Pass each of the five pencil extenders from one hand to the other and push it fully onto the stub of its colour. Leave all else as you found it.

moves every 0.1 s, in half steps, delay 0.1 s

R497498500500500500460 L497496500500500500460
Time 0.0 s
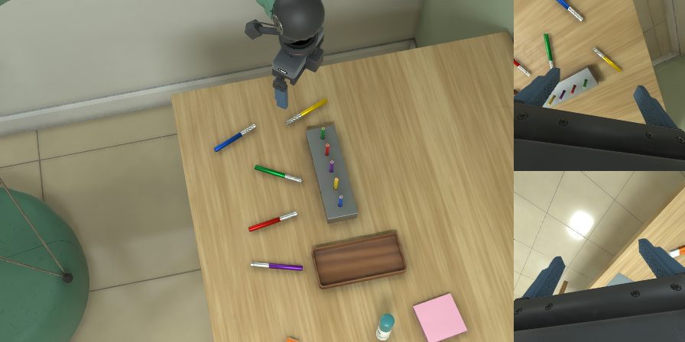C565 R447859309500600500551500586110e336820250 L508857464500600500551500586110e438817568

R503498507500498500460 L495498496501502496460
R512498521500494500460 L491500489501504491460
R526498543500488500460 L488502476502508484460
R539500565500484500460 L483506466503512475460
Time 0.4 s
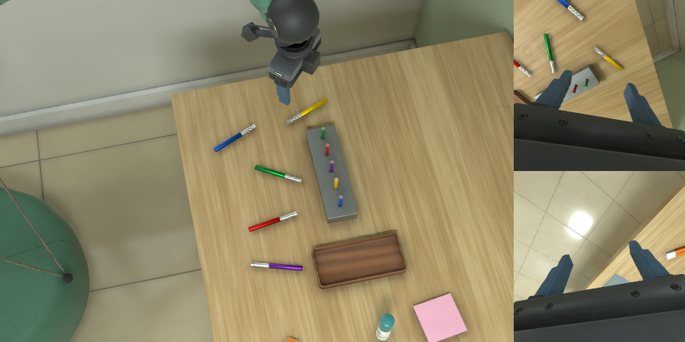C565 R450859313500600500547500588066e341820253 L507857461506600501553496585059e438817569

R549504582500480500464 L479508460505516469465
R551506586500478500500 L479508460505516466500
R551508586501478498500 L478506459505516466500
R550510588501478498500 L478506459506518465500
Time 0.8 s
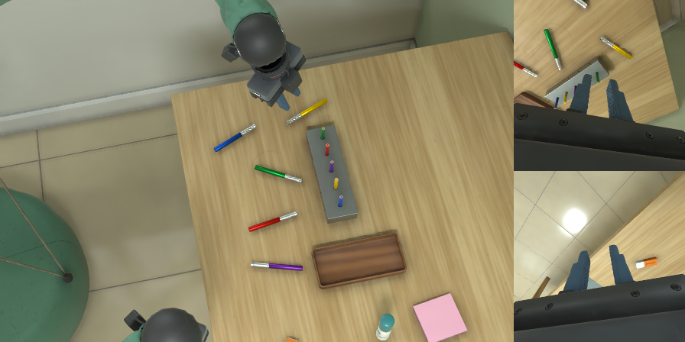C565 R462860331499600500533500594030e356821263 L503860453529596502560480578024e438818568

R547514586500478497500 L478504459505518466500
R547516588498478499500 L476504461505516466500
R550516588500478500500 L478504462505516466500
R549518589501478498500 L477506464505518466500
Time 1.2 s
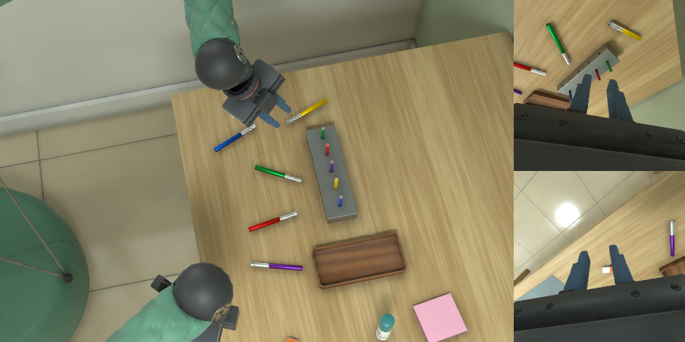C565 R473864349499600500517500599030e371822275 L498862445552586500562462569024e439820567

R547522588501478498500 L479506465505518466500
R546524590501478498500 L477504464503518465500
R544524589501478498500 L479504465505516466500
R543528590500478497500 L477502466505516466500
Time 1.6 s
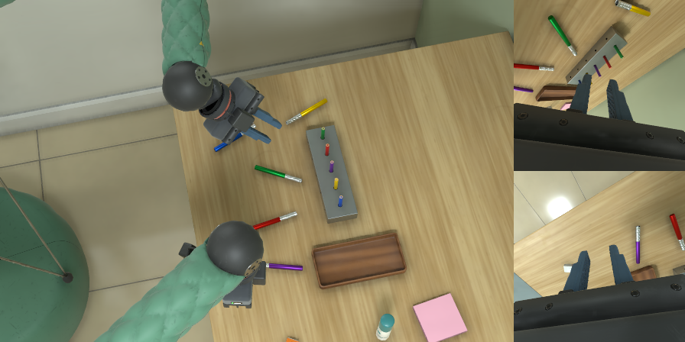C565 R485871371500600500499500600030e384824290 L494864437573568494558443559024e440824566

R543530590498478499500 L477502466505516466500e510514490
R542532589500478500500 L478502469505518466500
R542534592501478498500 L476502468506518465500
R541538591501478498500 L477504471505516466500
